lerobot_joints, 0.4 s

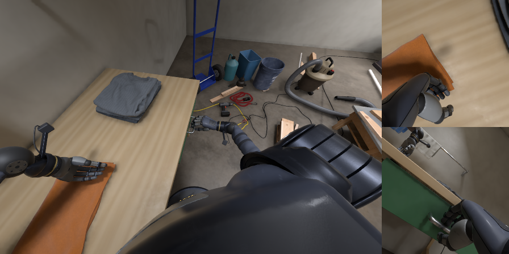R joints -5 22 8 71 120 -64 -110, 472 -255 712, 50 58 -64, 42 48 77, 21, tips 15 29 124, 21 65 125, 4 64 125, -13 64 122, -27 67 109. L joints 81 70 -99 121 86 -64 113, 401 204 879, -26 -73 -64, -39 -53 76, 20, tips 15 -30 124, 21 -64 125, 4 -65 125, -12 -65 122, -27 -67 109. Torso joints 680. Base. Head -28 57. Camera 111 -33 1378, 47 -26 -84, -48 -88 0
{"right_j1.pos": -4.7, "right_j2.pos": 21.8, "right_j3.pos": 7.6, "right_j4.pos": 71.5, "right_j5.pos": 119.9, "right_j6.pos": -63.8, "right_j7.pos": -109.6, "right_grip.pos": 22, "right_thumb_x.pos": 15.1, "right_thumb_y.pos": 28.6, "right_thumb_z.pos": 124.2, "right_index_x.pos": 20.9, "right_index_y.pos": 64.6, "right_index_z.pos": 125.4, "right_middle_x.pos": 4.1, "right_middle_y.pos": 64.4, "right_middle_z.pos": 125.2, "right_ring_x.pos": -12.7, "right_ring_y.pos": 64.1, "right_ring_z.pos": 121.8, "right_little_x.pos": -27.4, "right_little_y.pos": 66.8, "right_little_z.pos": 109.2, "left_j1.pos": 80.6, "left_j2.pos": 69.5, "left_j3.pos": -98.9, "left_j4.pos": 121.3, "left_j5.pos": 86.2, "left_j6.pos": -63.6, "left_j7.pos": 113.1, "left_grip.pos": 21, "left_thumb_x.pos": 14.9, "left_thumb_y.pos": -29.5, "left_thumb_z.pos": 124.2, "left_index_x.pos": 21.0, "left_index_y.pos": -64.4, "left_index_z.pos": 125.1, "left_middle_x.pos": 3.7, "left_middle_y.pos": -64.9, "left_middle_z.pos": 125.0, "left_ring_x.pos": -12.1, "left_ring_y.pos": -65.0, "left_ring_z.pos": 121.9, "left_little_x.pos": -27.2, "left_little_y.pos": -67.2, "left_little_z.pos": 108.8, "t1.pos": 680.2, "forward.pos": 0.0, "left.pos": 0.0, "turn_left.pos": 0.0, "pan.pos": -28.5, "tilt.pos": 57.3}

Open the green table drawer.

{"right_j1.pos": -4.6, "right_j2.pos": 21.8, "right_j3.pos": 7.6, "right_j4.pos": 71.4, "right_j5.pos": 119.9, "right_j6.pos": -63.8, "right_j7.pos": -109.6, "right_grip.pos": 8, "right_thumb_x.pos": 15.2, "right_thumb_y.pos": 35.1, "right_thumb_z.pos": 124.2, "right_index_x.pos": 20.9, "right_index_y.pos": 56.3, "right_index_z.pos": 125.4, "right_middle_x.pos": 4.1, "right_middle_y.pos": 56.0, "right_middle_z.pos": 125.2, "right_ring_x.pos": -12.8, "right_ring_y.pos": 59.3, "right_ring_z.pos": 122.1, "right_little_x.pos": -27.7, "right_little_y.pos": 58.4, "right_little_z.pos": 109.3, "left_j1.pos": 80.6, "left_j2.pos": 69.5, "left_j3.pos": -98.9, "left_j4.pos": 121.3, "left_j5.pos": 86.2, "left_j6.pos": -63.6, "left_j7.pos": 113.1, "left_grip.pos": 21, "left_thumb_x.pos": 14.8, "left_thumb_y.pos": -29.4, "left_thumb_z.pos": 124.2, "left_index_x.pos": 20.6, "left_index_y.pos": -64.2, "left_index_z.pos": 125.7, "left_middle_x.pos": 3.6, "left_middle_y.pos": -65.5, "left_middle_z.pos": 125.4, "left_ring_x.pos": -12.1, "left_ring_y.pos": -65.1, "left_ring_z.pos": 121.8, "left_little_x.pos": -27.1, "left_little_y.pos": -67.2, "left_little_z.pos": 108.8, "t1.pos": 680.2, "forward.pos": 0.0, "left.pos": 0.0, "turn_left.pos": 0.0, "pan.pos": -28.4, "tilt.pos": 57.3}
